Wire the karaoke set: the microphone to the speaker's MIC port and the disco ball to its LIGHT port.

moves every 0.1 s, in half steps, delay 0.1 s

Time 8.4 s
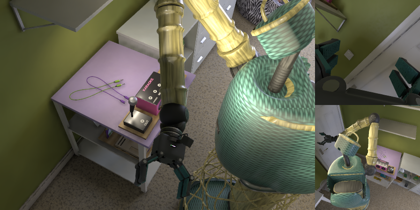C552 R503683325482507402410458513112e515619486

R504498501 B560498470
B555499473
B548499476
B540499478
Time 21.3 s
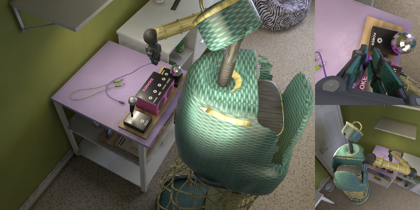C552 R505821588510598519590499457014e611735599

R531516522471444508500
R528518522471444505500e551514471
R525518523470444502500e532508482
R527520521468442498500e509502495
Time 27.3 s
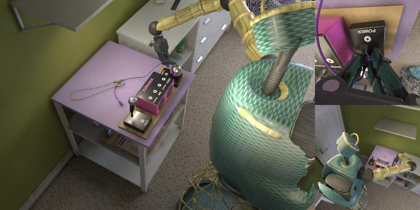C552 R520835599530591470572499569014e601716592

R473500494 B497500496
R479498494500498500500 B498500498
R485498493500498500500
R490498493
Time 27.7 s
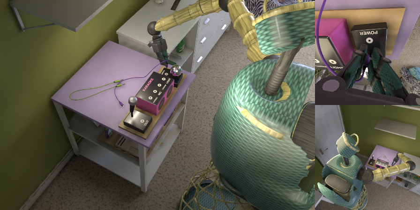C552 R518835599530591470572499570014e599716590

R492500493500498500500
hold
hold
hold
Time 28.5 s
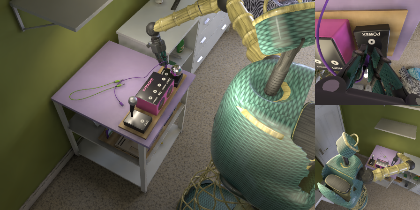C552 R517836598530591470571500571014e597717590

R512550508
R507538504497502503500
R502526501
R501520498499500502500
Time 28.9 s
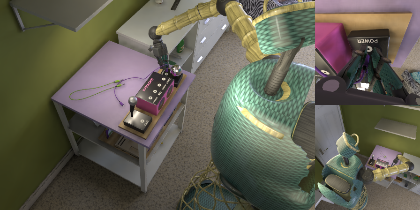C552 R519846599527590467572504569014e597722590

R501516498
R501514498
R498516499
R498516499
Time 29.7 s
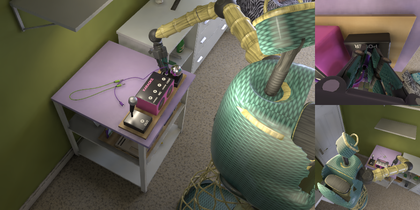C552 R519850599527590466572505570014e595726589

R501520498
R501522498
R499520498
hold
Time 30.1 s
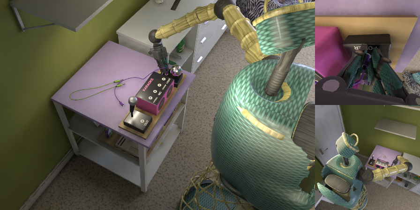C552 R519852599527590466572505570014e594727589

R501518498
hold
hold
R501506498
R501496498
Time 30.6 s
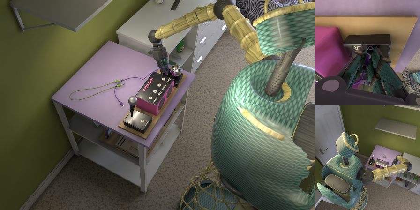C552 R519852599528590466572504570014e594728589

R501494498
hold
R499492498
hold
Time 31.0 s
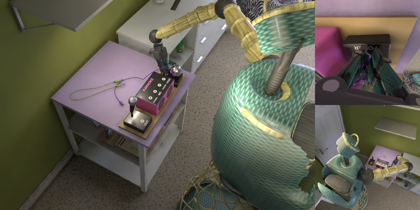C552 R519852599526591467572505570014e595726590

hold
R499494498500500500517
hold
hold
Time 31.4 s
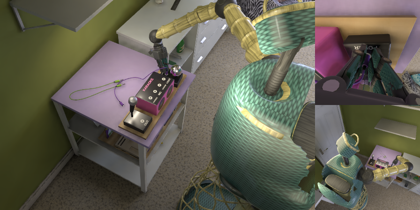C552 R519851599526591467572505570022e596726590

hold
R499498502
R499490504
R494474507499504502500
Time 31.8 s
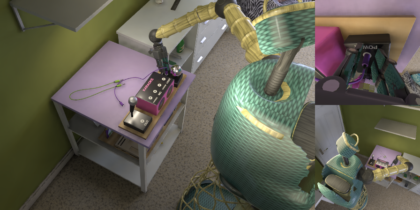C552 R518850599526591467572505570031e596726590

R486456511500510506500
R483444514499524516500
R485440516496542528500
R485444514492558533500e612496515
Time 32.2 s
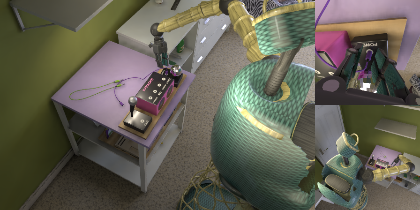C552 R516841602514592464579511560031e601722591

R482446511486566531500
R475454507481568528500
R468458503477572527500
R466466496473574521500
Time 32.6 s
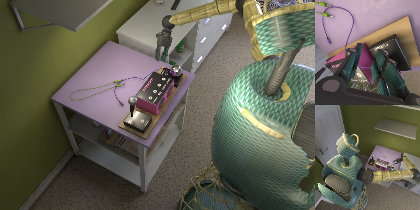C552 R511830604474587458593534514031e622721593

R464468493468572517500
R461474490464572514500
R456482487460574509500
R453486484457572506500
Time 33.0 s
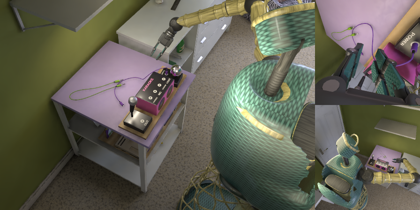C552 R503824603443573462580540456031e634723593

R451490481453572503500
R448496478450572500500
R447500476446570498500
R445504473445568496500
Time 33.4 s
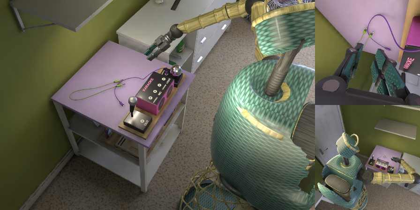C552 R492822600425561474544516412031e635724593

R444508471444566492500
R442510470443564489540
R440514469443564489540
R443518468445564488540
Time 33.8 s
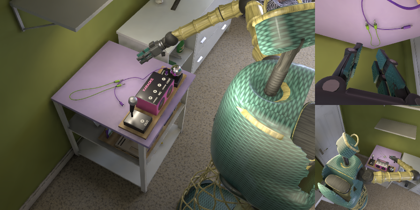C552 R480824594419558487496474404043e627723593

R443520468446564484524
R443522468447564482500
R441524468447564482500
R443528466449564481500
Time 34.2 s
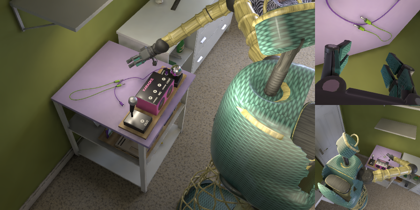C552 R469828589422563499456445429078e608718592

R447528469454564480500
R448532470458564479500e383466465
R450532472461562478500e379470457
R454530474465562477500
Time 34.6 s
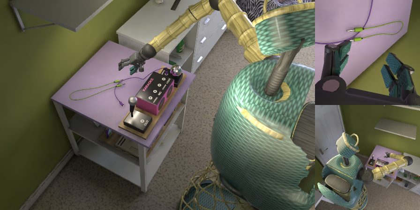C552 R456836582437577510423438488078e584712586

R459532477470560476500
R462532480473558477500e401492447
R463532483475560478500e421516456
R469536484476564476500e432538461
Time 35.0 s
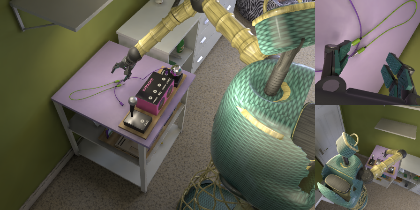C552 R447843578456589516420454538078e561707576

R471540485478568475500
R472540488480568475500
R478536491484564478500
R487530496487554481500
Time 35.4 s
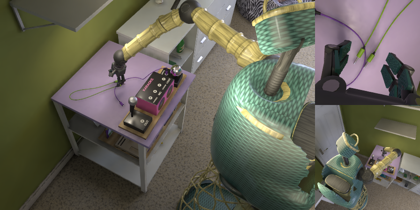C552 R441852575482597516444477579078e546718567

R494522500492540485500
R498514501495526490500
hold
hold
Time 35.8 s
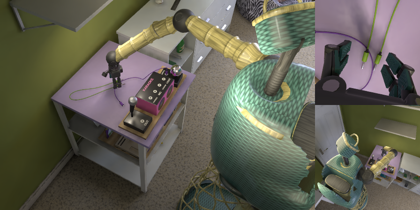C552 R440856575495599512465487593078e539727560

R500498500
hold
hold
hold
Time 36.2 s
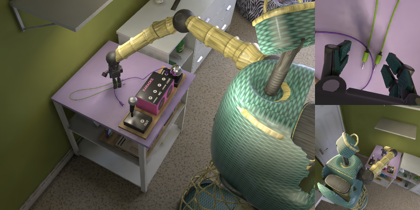C552 R440856575495599513465486593078e539727560

R503500503
R505502506
R505502506
hold
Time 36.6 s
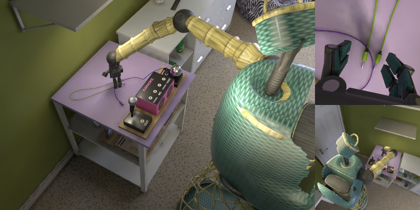C552 R440856576495599513465486593078e539727561

hold
hold
R498514501494496505460
R494528505489494507460
R496536507489494507460
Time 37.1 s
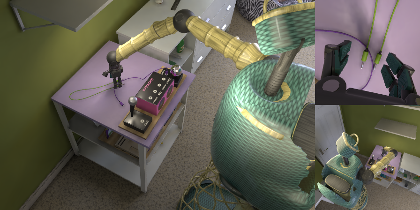C552 R440857576494599511464487592076e540728561

R497536503494496507468
R502532501496498505500
R504526499
R508520502
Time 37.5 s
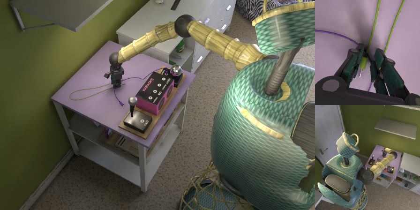C552 R439865577489599505461491592026e542737562

R508516502
R505508504
hold
R506508502501500498490
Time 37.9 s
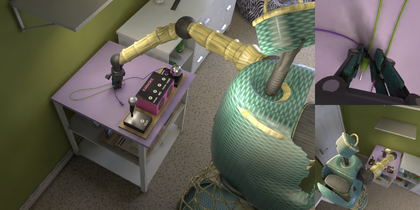C552 R440867577489599505461491592026e543738562

R504508501501500498490
R503508503500500500490
R502508501500500500492
R504508499500500500492
